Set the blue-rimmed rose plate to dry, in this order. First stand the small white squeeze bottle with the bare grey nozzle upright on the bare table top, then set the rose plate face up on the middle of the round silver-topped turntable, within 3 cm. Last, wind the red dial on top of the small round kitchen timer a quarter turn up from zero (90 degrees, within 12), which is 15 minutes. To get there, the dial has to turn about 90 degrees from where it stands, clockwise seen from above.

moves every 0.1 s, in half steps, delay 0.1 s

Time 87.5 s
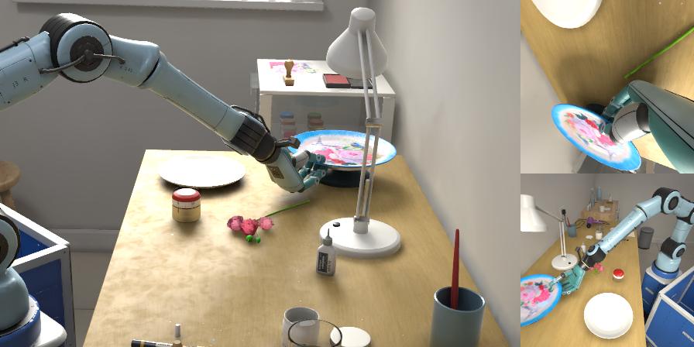C521 R541667687568500573510599491000t518547647i524565649m505563648r485559644l467562630e420581597

R500498500
hold
hold
R500496500
hold
hold
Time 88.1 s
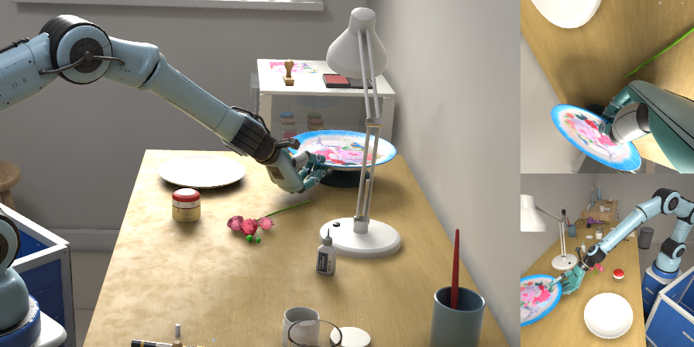C521 R541667687568500573511599491000t518547647i524564649m505563648r485559644l467562630e420581597

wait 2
Rt500525490m500496499e507486505
Re510480508
Re510480508
Re507486505
hold
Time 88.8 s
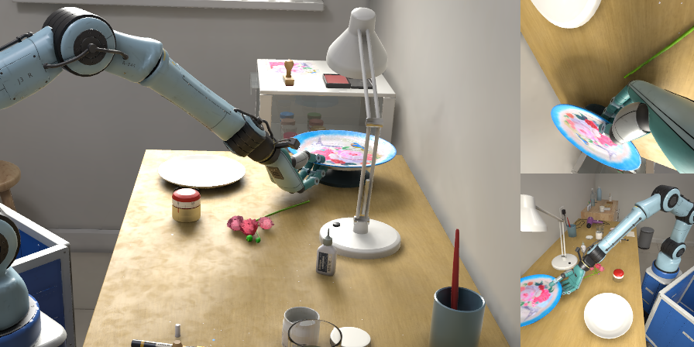C521 R541667687568500573510599491000t518547648i524564649m505563648r485559644l467562630e422578598

hold
hold
Re510484508
R500498500500500500500t500515495i500489496m500497499r501498499
Rt500503499i500498499m500499500r500499500
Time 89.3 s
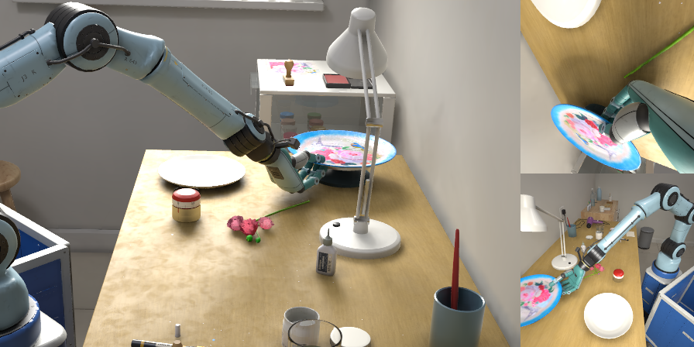C521 R541667687568500573510599491000t518547648i524564649m505563648r485559644l467562630e423576599

R499498497500500500500t500499500i500501500m500501500r500501500l500501500
Re493506495
R497500497m500501500r500501500l500502500
R497500497t500499500i500500499m500501500r500501500l500502500
R497500497t500496499i499503499m500504499r500504500l500504500
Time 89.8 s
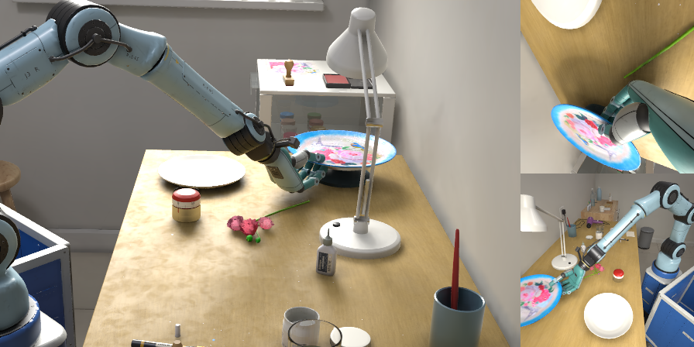C521 R541667687568500573510599490004t518545648i525567649m505565649r485561644l467564630e424574599

R498500495t500492500i500508500m500509500r500508499l499509500
R497502497t500490500i500511500m500511500r500514500l500516500
R497502497t500489501i501511501m500512501r501510500l501512500
R495500496t500489500i501511500m500511500r500514501l500510500
R493496491t500489500i500510500m500511500r500515501l500512500
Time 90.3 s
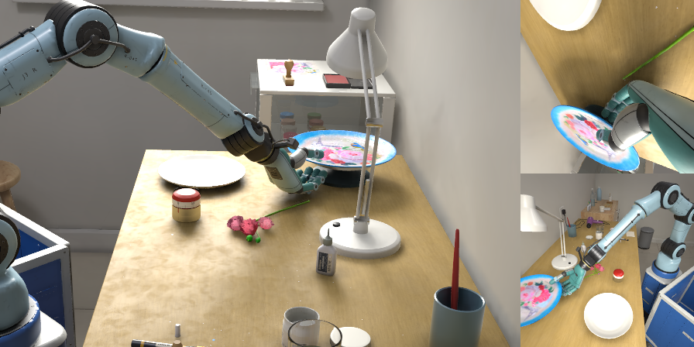C521 R541667686568500573510599490030t518532648i525580649m505580649r485575644l467580630e423574599

R484494484t500489500i500510500m500509500r500515501l500514500
R475492474t500489500i500511500m500512500r500513500l501512500
R465486466t500489500i500511500m500517500r500511500l501508500
R456474463499502502500t500489500i500511500m500521499r500511500l500510500
R449462465497504503500t500489500i500510500m500521499r500511500l500509500
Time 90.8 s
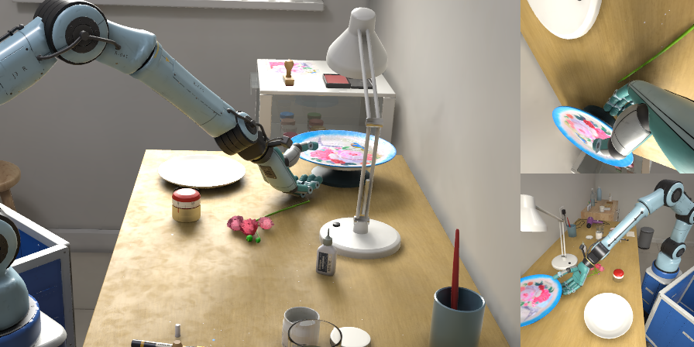C521 R536664682568500573510599490065t518515648i525598649m505598649r485598645l468598630e419572596

R450446474494508506500t500492500i500508500m500517499r500508500l500507499
R457434483492512510500t500495500m500501501l500505498
R468434489489516513500m500494501
R474436489486520514500m500492501l500503499e485412505
R477436481482524521500e482424502
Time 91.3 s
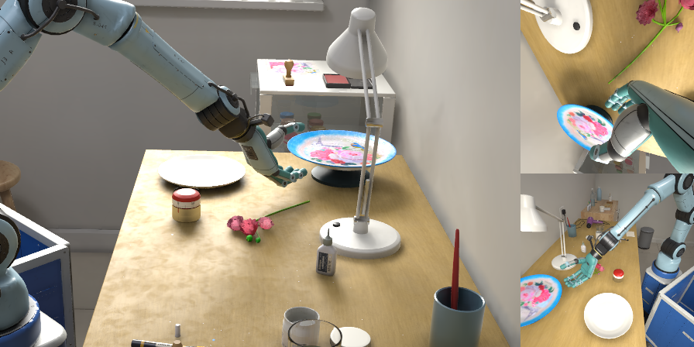C521 R527653677573508568503599485087t517504648i525607649m505610649r485607645l468606630e411558592

R473436474479530529500e474442495
R463434461476534538500e470456489
R451434453473538548500
R435438445471540553500
R420446444470540560500
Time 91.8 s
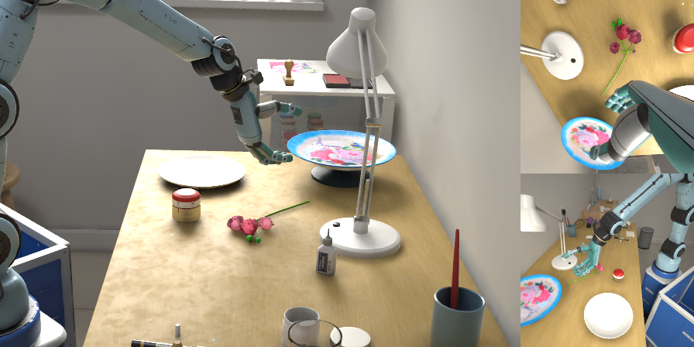C521 R521641668581536546475592471085t518504648i525607649m505607649r485607645l467610629e406546590

R404460449471536564500
R391474453474534567500
R382488460476528568500
R378502467478524569500
R377518471480520569500
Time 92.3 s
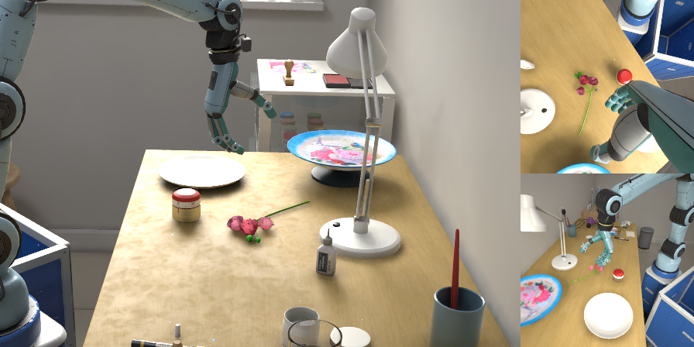C521 R498637656562576517431564466085t518504648i525607649m505607649r485607645l467610629e404544590

R380532474483518571500
R392552470486514569500
R406570467489510566500
R425582461490506558500
R444586459493504549500
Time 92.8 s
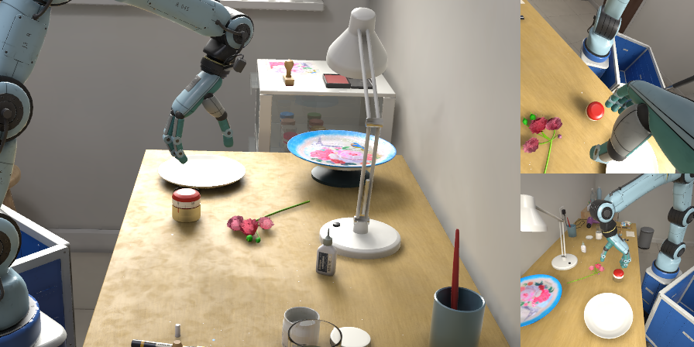C521 R473647649521598503407521470085t518504648i525607649m505607649r485607645l467610629e410547594

R465574462496504537500
R481558470498502523500
R492536480
R495518490499500504500
hold
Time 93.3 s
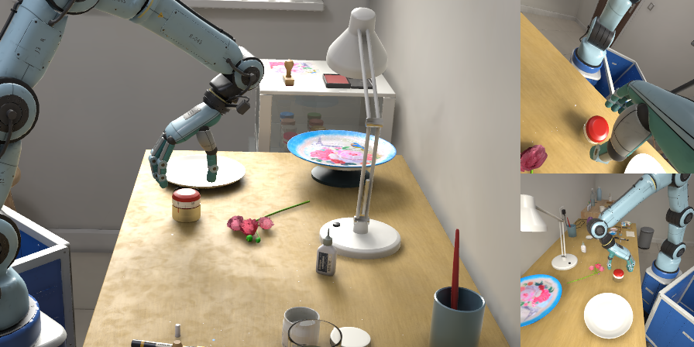C521 R466660642500600500404500471085t518504648i525607649m505607649r485607645l467610629e418551597

hold
R500500500
hold
hold
hold
R500502500
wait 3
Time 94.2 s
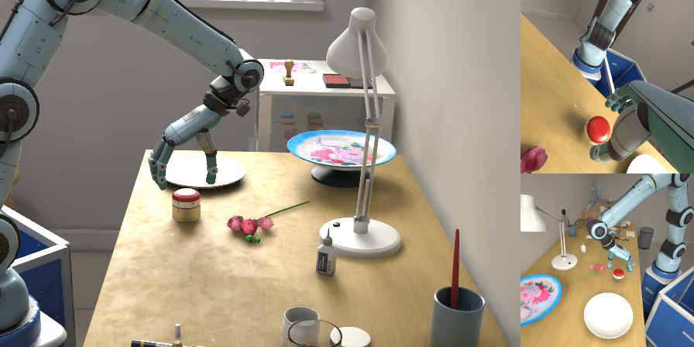C521 R466661642500600500404500471085t518504648i525607649m505607649r485607645l467610629e418551597

Ri500499500
R498506499t500504500i500496500m500496500r500497500l500497501
R498514499t500505500i500494500m500495500r500496500l500495501
R497528501t500505500m500495500r500495500
R497536501t500504500m500499500l500498500
R497540501t501512500i500494500m500497500
R499538502t500501500i500499500m500499500
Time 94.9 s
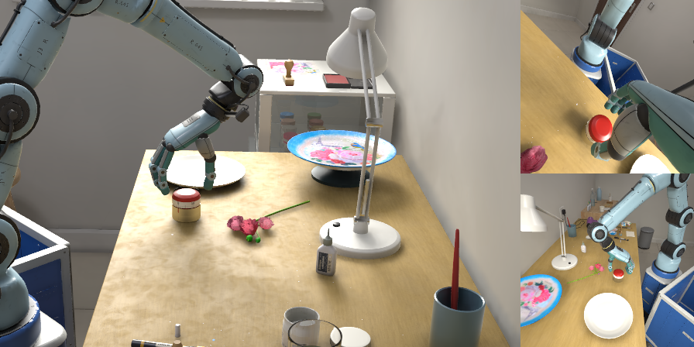C521 R466665642500600500404500471074t518510648i525601649m505602649r485602645l467604630e419552598

R499530502i500501500
R500522500
hold
Rt500499500
hold
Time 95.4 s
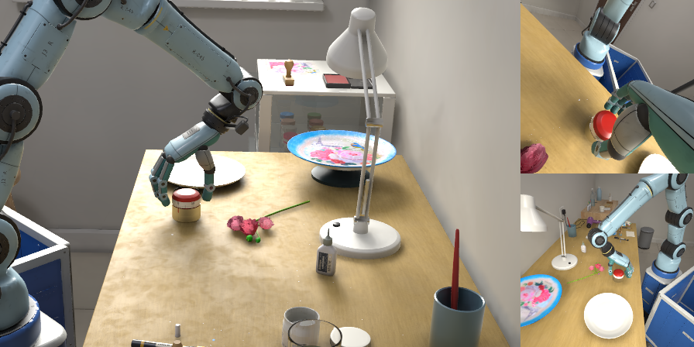C521 R466671642500600500404500471072t518511648i525601649m505601649r485602645l467604630e422553600

hold
Rt500504500i500496500m500496500r500497500l500496500
Rt500505500i500495500m500495500r500495500l500495500
Rt500505500i500495500m500495500r500495500l500495500
Rt500504500i500495500m500495500r500495500l500495500
Rt500504500i500495500m500495500r500495500l500495500
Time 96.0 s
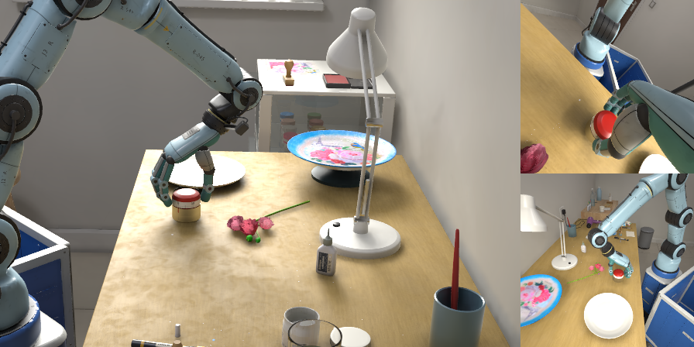C521 R466671642500600500404500471062t518515648i525595649m505596649r485597645l467598630e421553600

Rt500499500i500495500m500495500r500495500l500495500
Ri500499500m500495500r500495500l500495500
Rt500506500i500498500m500499500r500494500l500496500
Rt501520498i500492499m500498499
Rt502530495i500487498m500495498
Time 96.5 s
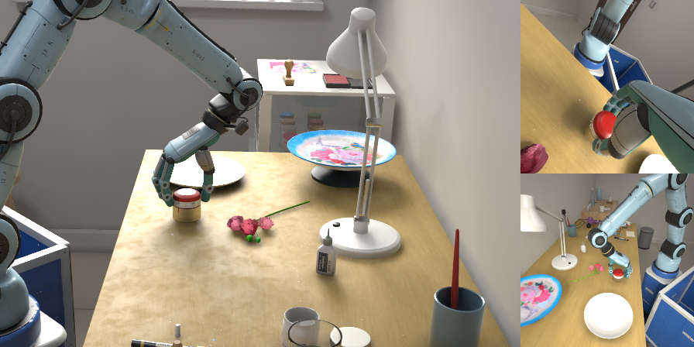C521 R466671642500600500404500471057t518516648i525591649m505591650r485588645l467590630e421553600

Rt502530494i499485498m500492498
Rt502530493i499482496m500489497r500499500l500498500
Rm500488497r500498500l500497500
Ri499481496
hold
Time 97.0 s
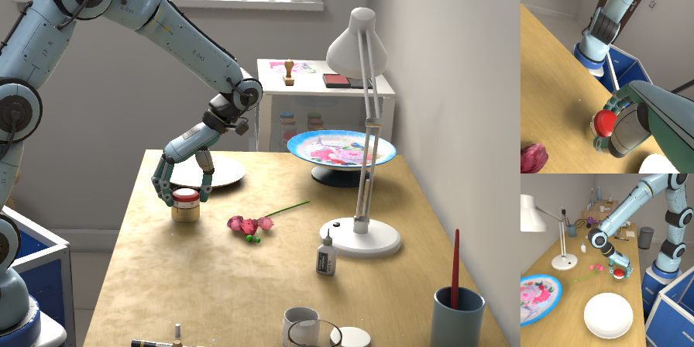C521 R466671642500600500404500471054t518520648i525592649m504592649r485585645l467587630e422553600

hold
R500504500
R500508500
R500514500
R500516500
R498516499500506500500
R498514499500514500500
R498514499500532500500i500483497m501490498
R498514499500552500500
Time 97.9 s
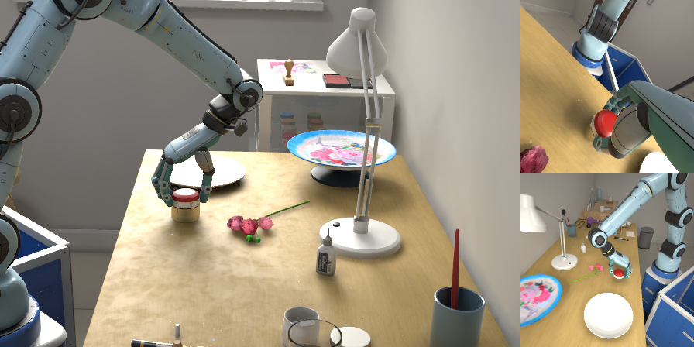C521 R466671642500600500403500476054t518520648i525591649m504591649r485585645l467587630e422553600

R498514499500568500500
R498514499499578502500
R498514499502584501500
R498514499502588501500
R497514501502588501500
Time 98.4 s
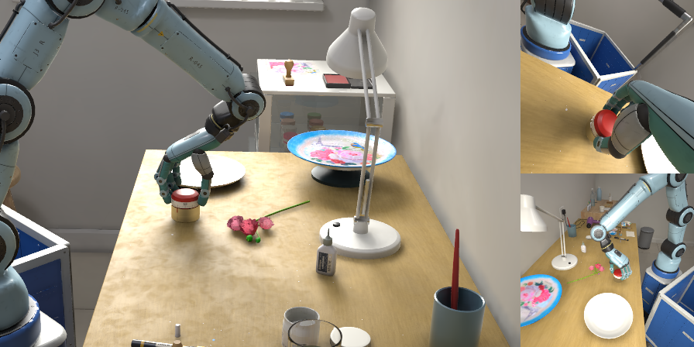C521 R465671642500600500403500526054t518520648i526591649m505591649r485585645l467587630e420551593

R497514501500588500500
R497514501500588500500
R497514501500588500500
R499514502502586501500
R499512502502582501500
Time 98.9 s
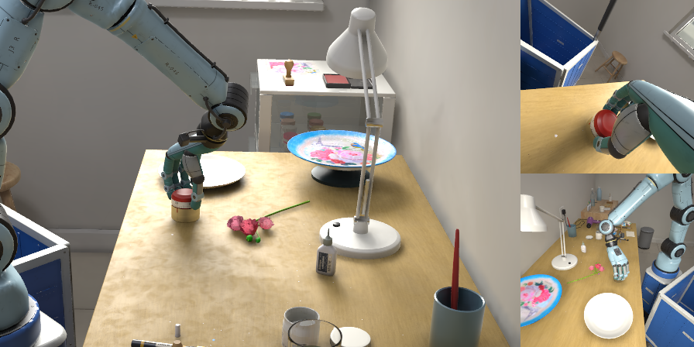C521 R465671642500600500438500578054t518519648i526591649m505591649r485585645l467587630e412547584

R500514500502572501500
R500514500500556500500
R498514499500538500500
hold
hold
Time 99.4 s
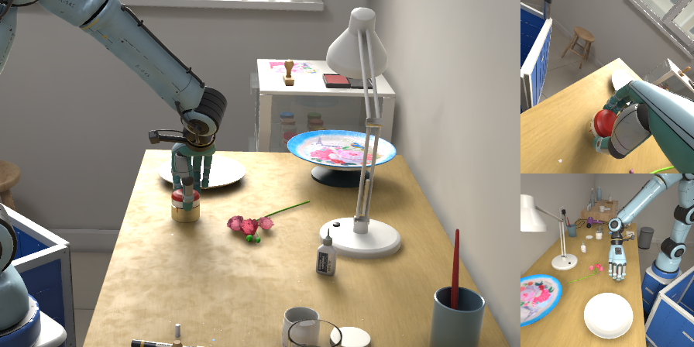C521 R465671643500600500476500597054t518519648i526591649m505591649r485585645l467587630e402544578

hold
hold
R500512500t501516498i499492499m500495499
Rt501500500i500499500m500499500
R500510500t500499500i500501500m500501500r500501500l500501500
R501508498
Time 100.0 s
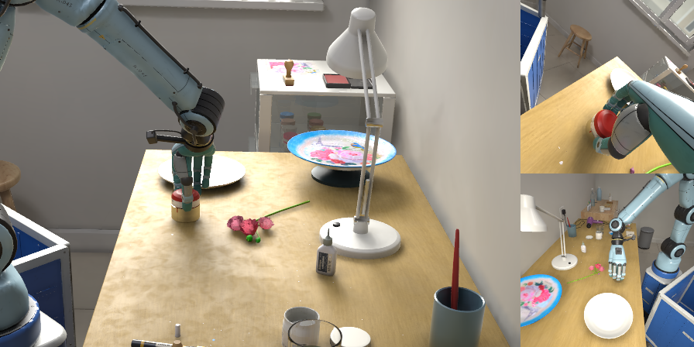C521 R465671643500600500478500597057t518518648i526592649m505592649r485585645l467587630e401544578

R501502498t499500500i500501500m500501500r500502500l500502500
R501498498t500499500i500501500m500501500r500502500l500502500
R500496500t500495500i500505500m500505500r500505500l500506500
R500494500t500493500i500509500m500509500r500511500l501508500
R500488500t500491500i500511500m500511500r500514500l501513500
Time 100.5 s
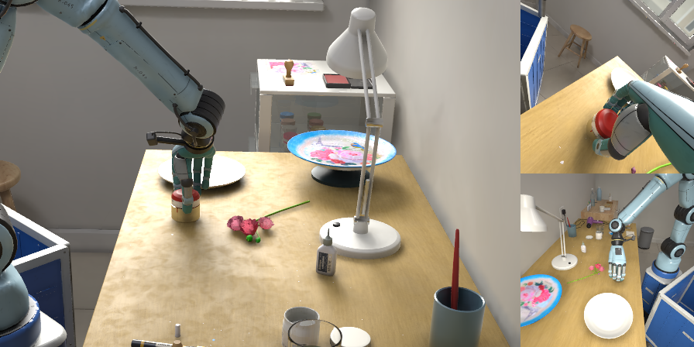C521 R465672642500600500478500598065t518514648i526596649m504596649r485590645l467592630e401544578

R500480500t500491500i499510500m500510500r500515500l500516499
R500462500t500492500i499508500m500508500r500513500l499513498
R500446500i500504500m500504500
R500424500
R500410500
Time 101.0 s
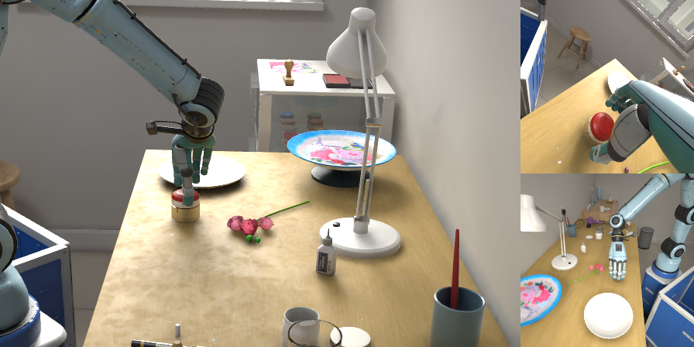C521 R465665642500600500478500598089t517502648i525610649m504609649r485610645l467612628e398543576

R500400500
R500400500
R500418500
R498440499
R500466500
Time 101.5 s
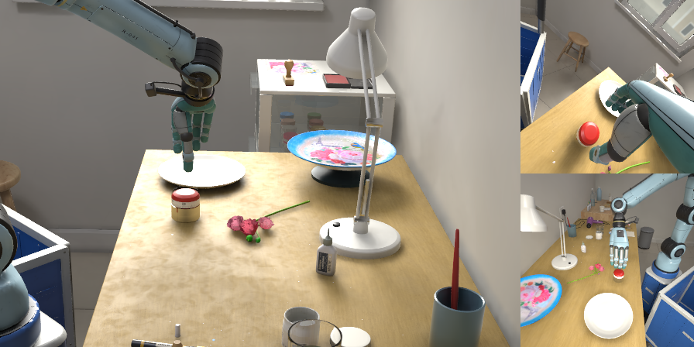C521 R465646642500600500478500598090t517502648i525610649m504609649r485610645l467612628e388541572

hold
R500496500
hold
hold
hold
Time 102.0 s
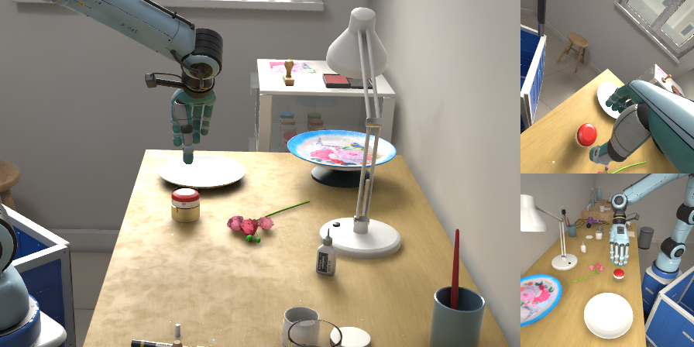C521 R465643642500600500478500598090t517502648i525610649m504609649r485610645l467612628e387541571

hold
hold
hold
hold
hold
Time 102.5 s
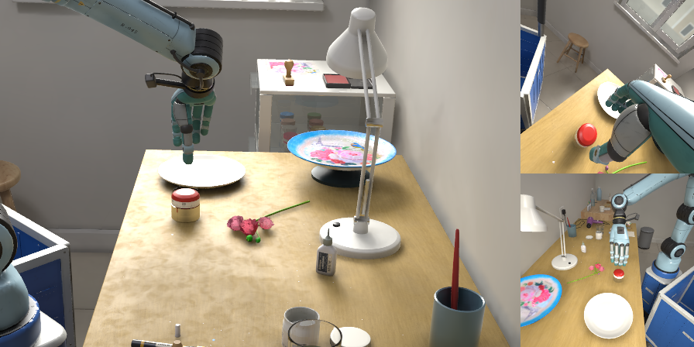C521 R465643642500600500478500598090t517502648i525610649m504609649r485610645l467612628e387541571

hold
hold
hold
hold
hold
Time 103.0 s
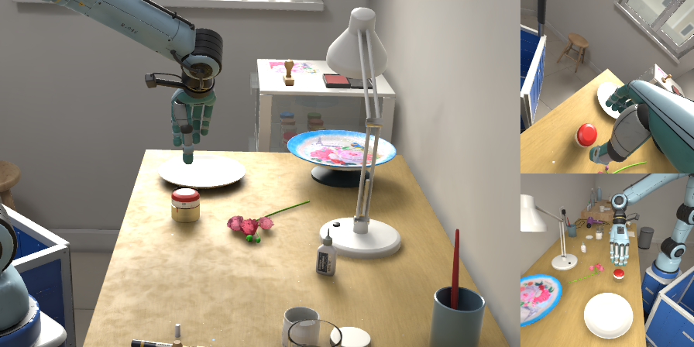C521 R465643642500600500478500598090t517502648i525610649m504609649r485610645l467612628e387541571

hold
hold
hold
hold
hold
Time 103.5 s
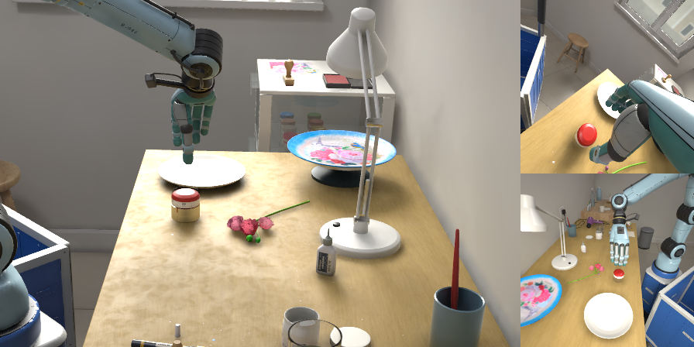C521 R465643642500600500478500598090t517502648i525610649m504609649r485610645l467612628e387541571

done
